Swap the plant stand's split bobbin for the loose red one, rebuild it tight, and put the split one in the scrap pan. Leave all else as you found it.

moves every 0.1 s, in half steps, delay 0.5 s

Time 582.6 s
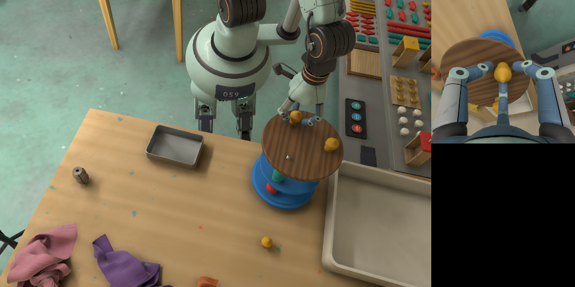C559 R561669381500600499581501558039t500472647i524514647m476514646e532559448

R500500500500478500500
hold
hold
Rt500505500i496498500m503498501
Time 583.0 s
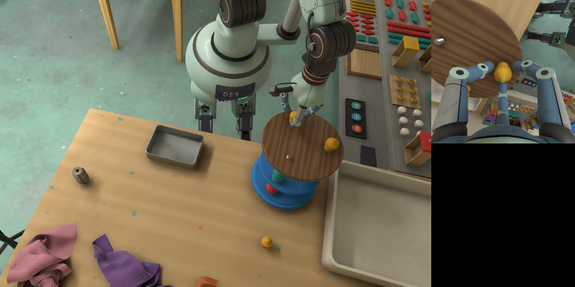C559 R562669381500600499510501599039t500472647i524514647m476514646e532559448

hold
Rt500506500i496498500m504498500
Rt500504500i496497500m505497500
Rt500503498i496498498m504498498
R500500500t500506497i493496496m507496496
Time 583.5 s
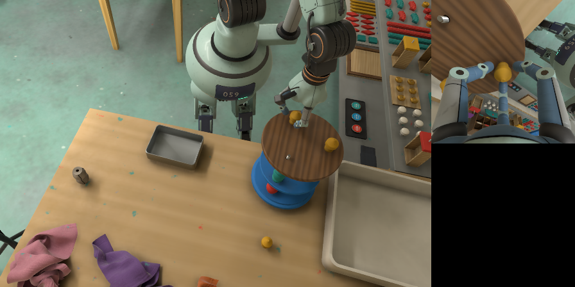C559 R562669381500600499500501600038t500474647i524514647m477514646e532559448

R500500500500508500500t500509496i490494495m510494495
R500498500500548500500m509495496
R500498500500590500500t500508497i491495496
R500498500500612500500
R500498500500614500500m508494496
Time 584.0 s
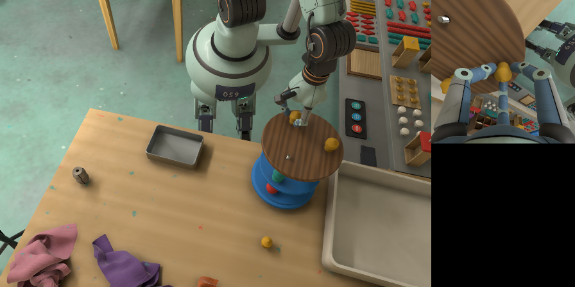C559 R562669381500600499501501600029t500478647i520511647m481511647e532559448

R500498500500616500500
R500498502500614500500
R500498502500616500500
R500498500500616500500
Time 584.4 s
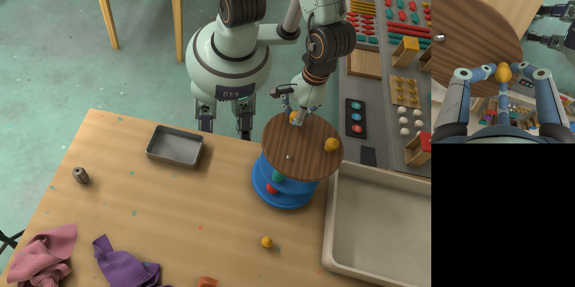C559 R562669381500600499545501589027t500479646i519511646m482511646e532559448

R500498500500614500500
R500498500500614500500
R500500500500616500500
R500500502500616500500
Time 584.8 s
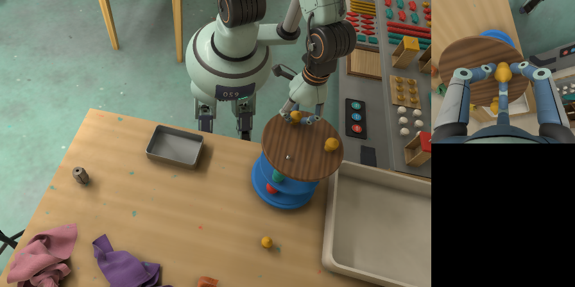C559 R562669381500600499597500523027t500478646i519511646m482511646e532559448

R500498502498618500500
R500498500498616500500
R500498500500616498500
R500498500500614498500
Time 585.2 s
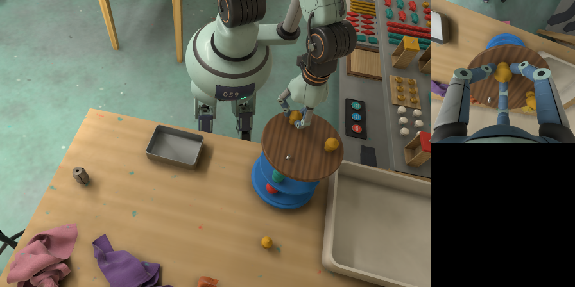C559 R562669381500600499581500441027t500478646i519511646m482511646e532559448

R500500500500614500500
R502498500500614500500m507493496
R500498500500616500500
R500500500500616500500
